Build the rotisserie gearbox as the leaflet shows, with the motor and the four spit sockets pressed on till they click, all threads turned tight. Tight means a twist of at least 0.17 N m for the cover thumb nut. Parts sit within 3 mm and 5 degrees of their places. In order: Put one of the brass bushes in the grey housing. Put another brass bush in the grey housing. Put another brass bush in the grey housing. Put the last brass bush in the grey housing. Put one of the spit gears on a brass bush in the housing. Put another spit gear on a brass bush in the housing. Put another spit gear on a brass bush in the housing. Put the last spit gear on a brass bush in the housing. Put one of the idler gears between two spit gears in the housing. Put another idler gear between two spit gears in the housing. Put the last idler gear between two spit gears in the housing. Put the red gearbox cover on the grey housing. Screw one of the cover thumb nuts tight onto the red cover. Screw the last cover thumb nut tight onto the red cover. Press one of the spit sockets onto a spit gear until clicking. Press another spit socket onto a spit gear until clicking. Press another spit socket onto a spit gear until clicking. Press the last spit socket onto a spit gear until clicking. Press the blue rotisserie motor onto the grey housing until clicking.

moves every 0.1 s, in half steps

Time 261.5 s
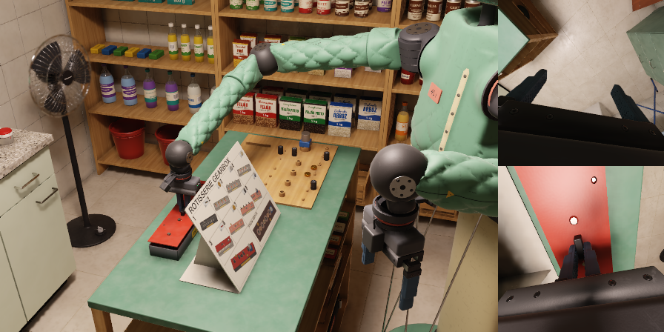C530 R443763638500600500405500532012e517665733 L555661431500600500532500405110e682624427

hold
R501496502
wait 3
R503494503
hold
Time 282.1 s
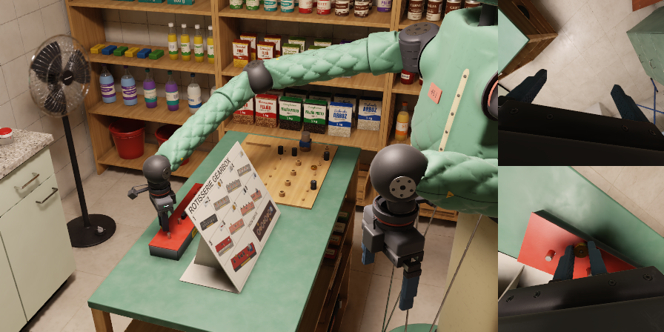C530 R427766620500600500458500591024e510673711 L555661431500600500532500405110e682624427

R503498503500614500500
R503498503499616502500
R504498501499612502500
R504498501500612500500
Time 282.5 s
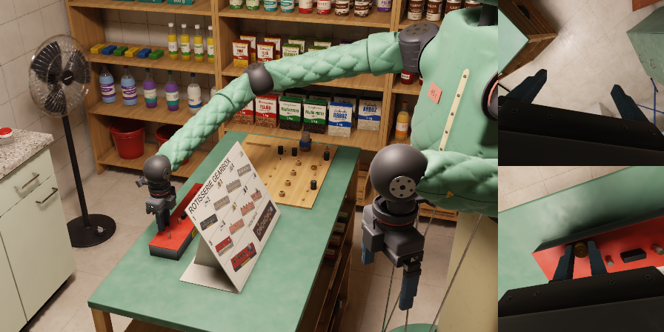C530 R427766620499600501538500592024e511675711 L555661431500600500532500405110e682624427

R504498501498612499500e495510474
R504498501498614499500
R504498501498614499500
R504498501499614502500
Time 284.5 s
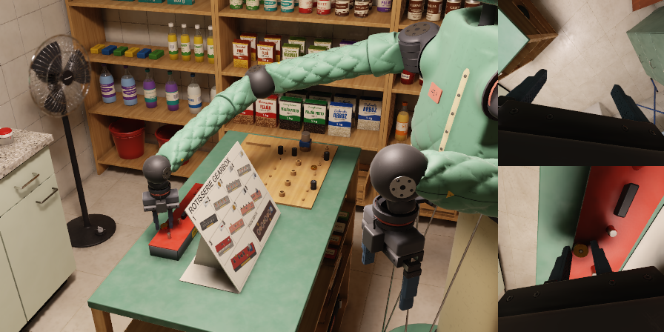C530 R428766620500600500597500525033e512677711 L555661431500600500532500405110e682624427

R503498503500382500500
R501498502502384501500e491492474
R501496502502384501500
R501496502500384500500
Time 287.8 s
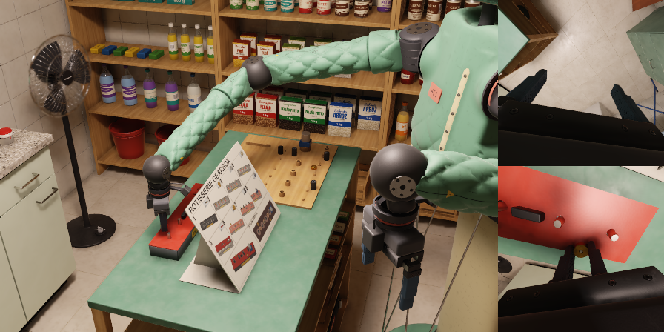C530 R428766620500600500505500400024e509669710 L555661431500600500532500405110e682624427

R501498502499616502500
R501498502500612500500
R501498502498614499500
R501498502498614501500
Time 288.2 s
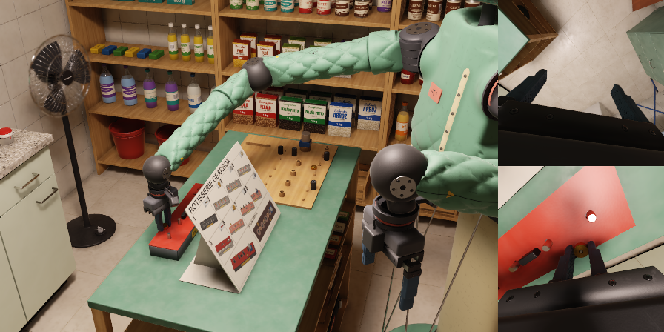C530 R428766620500600500430500429024e509670710 L555661431500600500532500405110e682624427

R501498502499614502500e496508478
R501498502499614502500
R501498502499614502500
R501498502499612502500
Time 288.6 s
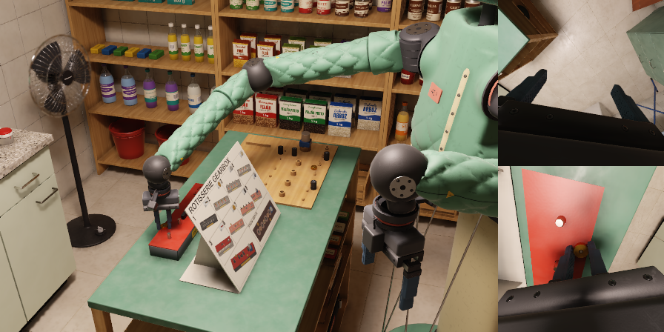C530 R428766620500600500400500492024e510671710 L555661431500600500532500405110e682624427

R503498503499614502500
R503498503499616502500
R503498503499614502500
R503498503499614502500
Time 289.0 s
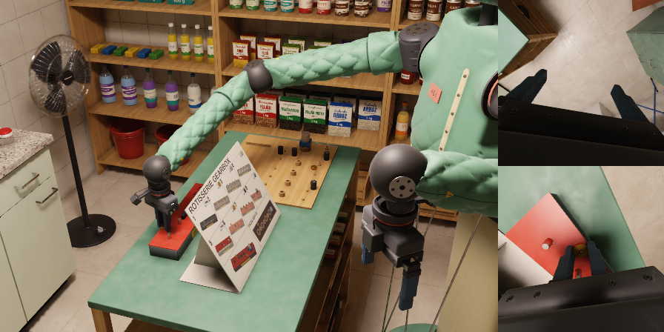C530 R428767620500600500432500574024e510673711 L555661431500600500532500405110e682624427

R503498503499616502500e495510475
R503498503500614500500
R503498503500612500500
R504498501500614500500
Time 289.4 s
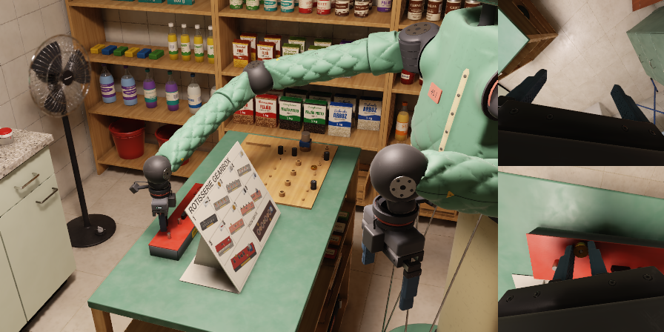C530 R428767620499600500498500600024e510673711 L555661431500600500532500405110e682624427

R504498501498614499500
R504498501498614499500
R503498503500616500500
R504498501500614500500
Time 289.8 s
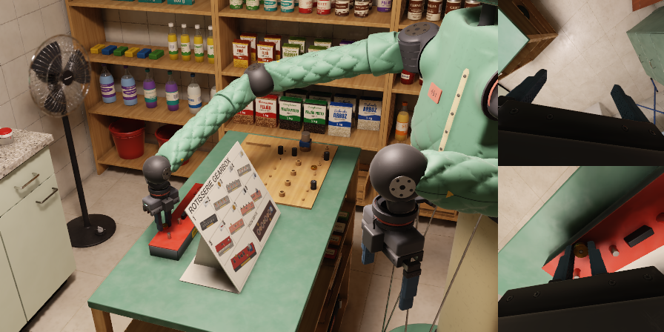C530 R428767620500600501578500563024e511676711 L555661431500600500532500405110e682624427

R504498501499614502500
R504498501499616502500e498512479
R504498501498608501500
R504498501498588499500
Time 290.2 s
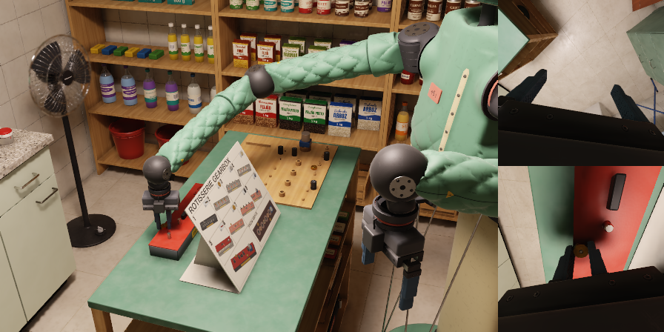C530 R428767620500600501600500496024e511677711 L555661431500600500532500405110e682624427

R504498501498558499500
R504498501500532500500
hold
hold
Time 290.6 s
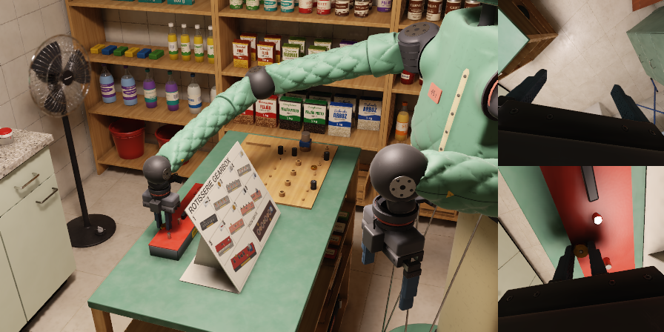C530 R428767620500600501592500461024e512678711 L555661431500600500532500405110e682624427

R502498501500498500510
R502498501500498500509
hold
hold
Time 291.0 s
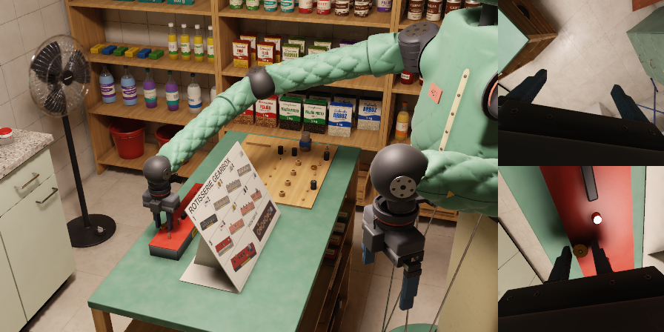C530 R428767620500600501592500461033e512678711 L555661431500600500532500405110e682624427

hold
R501496502500468500500
R503496503500422500500
R503496503500392500500
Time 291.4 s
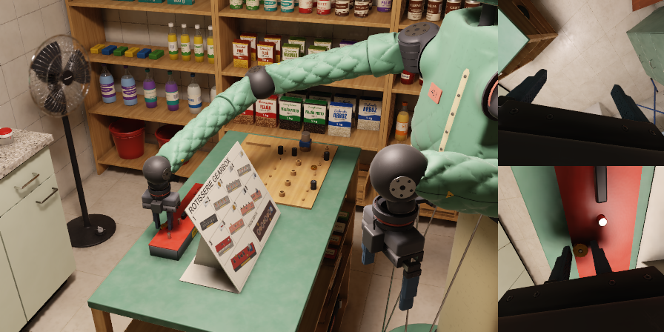C530 R428767620500600501599500484033e512678711 L555661431500600500532500405110e682624427

R503498505500384500500
R501498504501386498500
R501498502501384498500
R501496502500382500500
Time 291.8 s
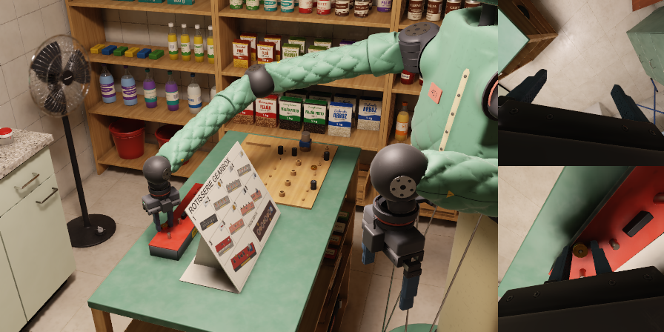C530 R428767620500600501578499562033e511676711 L555661431500600500532500405110e682624427

R501496502500384500500e492492477
R501496502500386500500
R501496502500386500500
R501498502500384500500
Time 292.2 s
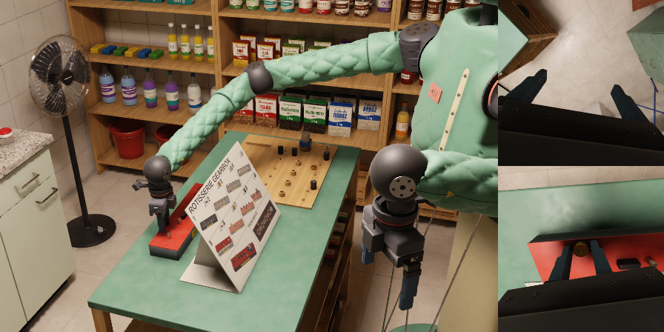C530 R428767620499600501508499600033e510674711 L555661431500600500532500405110e682624427

R501496502500382500500
R501498502500384500500
R501498502500384500500
R501496502500384500500
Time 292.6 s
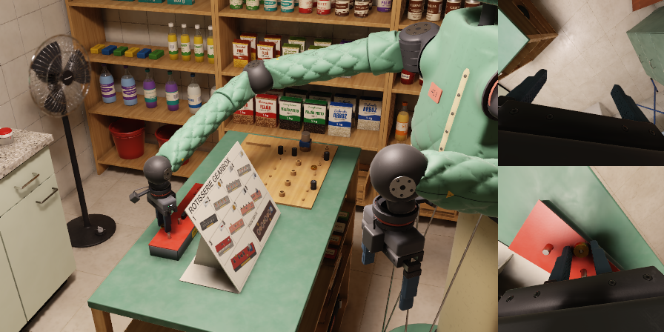C530 R428767620499600500439499579033e510673711 L555661431500600500532500405110e682624427

R501496502500384500500
R501496502501384498500
R501498502501384498500e494500473
R501498502500384500500
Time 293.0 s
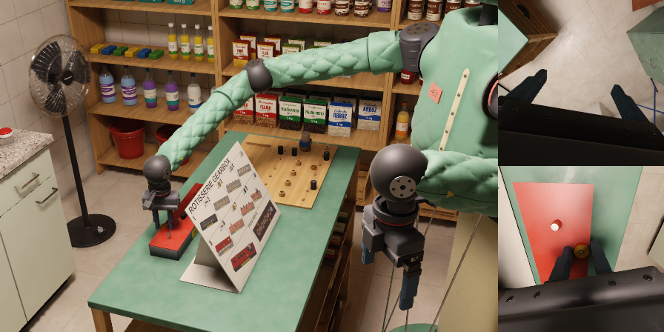C530 R428767620500600500400500498033e510671710 L555661431500600500532500405110e682624427

R503498503500386500500
R503496503500384500500
R501496502500386500500
R501498502500384500500
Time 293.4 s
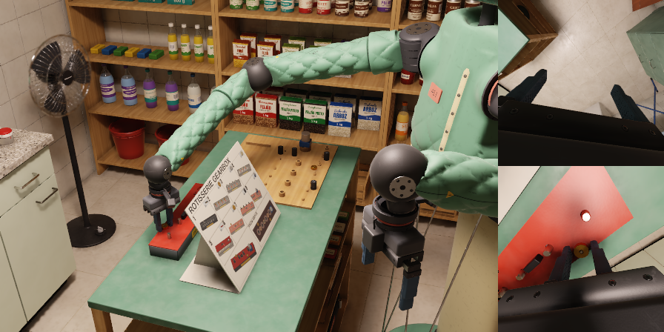C530 R428767620499600500434499425033e509670711 L555661431500600500532500405110e682624427

R501498502501386498500
R501498502501384498500
R501496502500382500500e492500472
R501496502500406500500
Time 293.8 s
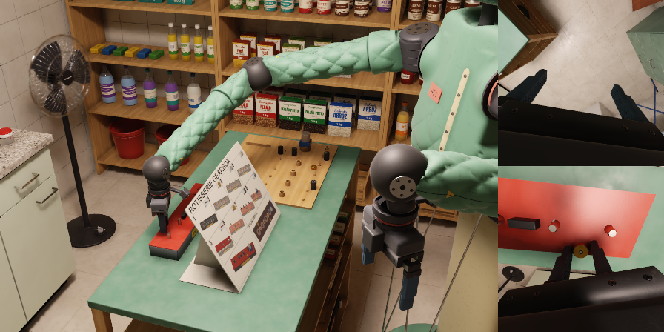C530 R428767620500600500510500400033e509669710 L555661431500600500532500405110e682624427

R501496502500440500467
R503498503500470500500
R503498503
hold
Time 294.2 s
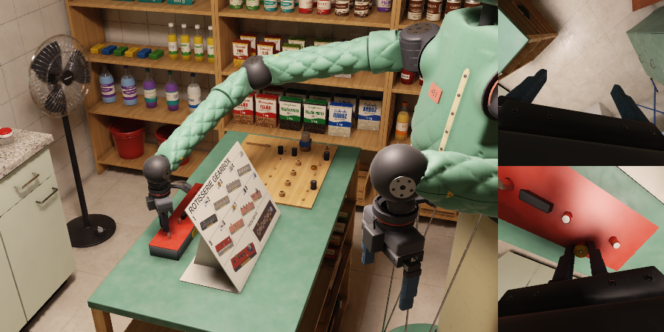C530 R428767620500600500538500407024e509668710 L555661431500600500532500405110e682624427

R501498502500502500500
R501498502500534500500
R501498502500576500500
R501498502500606500500
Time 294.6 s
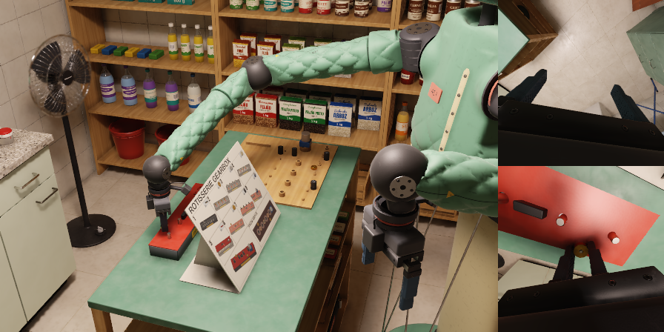C530 R428767620500600500514500401024e509669710 L555661431500600500532500405110e682624427

R501498502499614502500
R501498502499616502500
R501498502499612502500e496510478
R501498502498614499500
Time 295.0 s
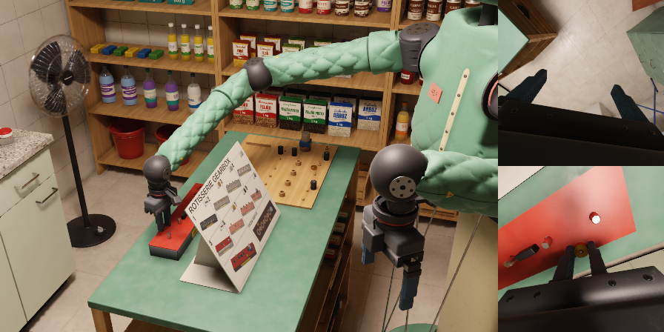C530 R428767620500600500437500422024e509670710 L555661431500600500532500405110e682624427

R501498502498612501500
R501498502499614502500
R501498502499614502500
R501498502499614502500
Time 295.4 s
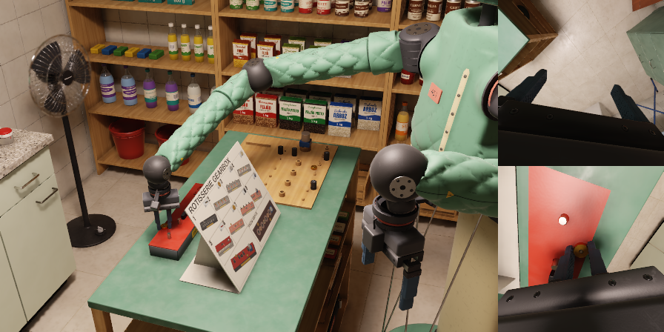C530 R428767620500600500402500482024e510671710 L555661431500600500532500405110e682624427

R503498503499614502500e496510478
R503498503499614502500
R503498503499614502500
R503498503500612500500
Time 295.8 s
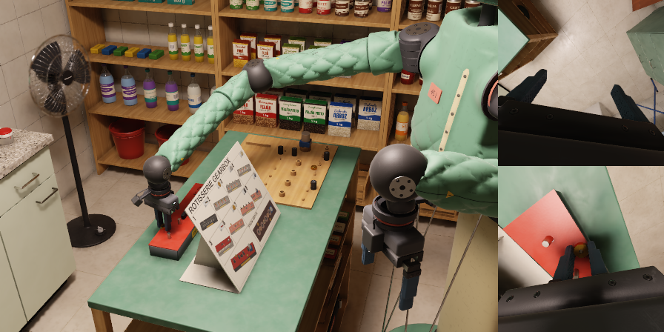C530 R428767620499600500420500560024e510672711 L555661431500600500532500405110e682624427

R503498503500612500500
R503498503500616500500
R503498503499612502500
R503498503499612502500
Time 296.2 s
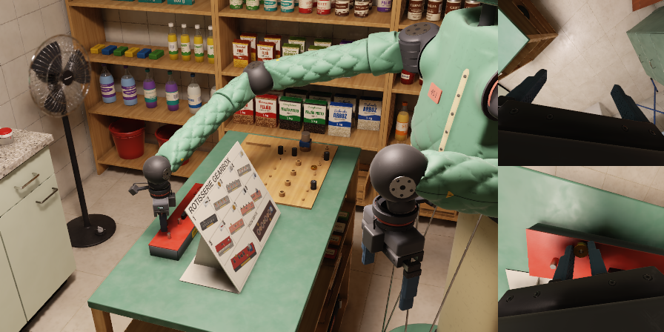C530 R428767620499600500498500600024e510674711 L555661431500600500532500405110e682624427

R503498503500612500500e497512474
R504498501498616499500
R504498501498614499500
R504498501498614499500
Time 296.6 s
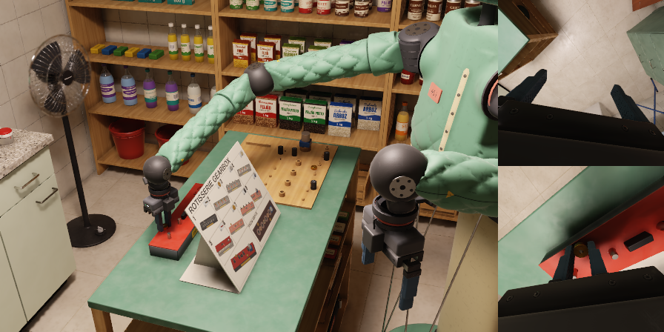C530 R428767620500600501571500570024e511675711 L555661431500600500532500405110e682624427

R504498501498614499500
R504498501500616500500
R504498501500614500500e499514477
R504498501499598502500
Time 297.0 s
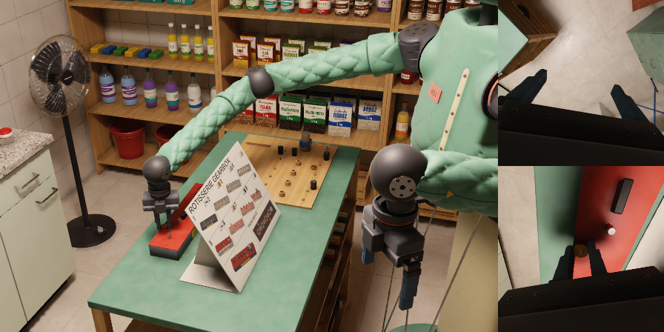C530 R428767620500600501600500506024e511677711 L555661431500600500532500405110e682624427

R504498501499572502500
R504498501500544500500
hold
hold
